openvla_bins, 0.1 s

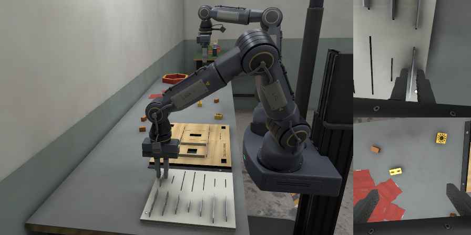R 151 -313 1406, 3 93 37, -17 37 -91, 110. L -47 185 874, 2 93 37, -99 -3 15, 14. Base. Camera 512, -3 -93 -37

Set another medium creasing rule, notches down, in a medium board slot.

128 128 128 128 128 128 255 128 128 128 128 128 128 0 128 128 128
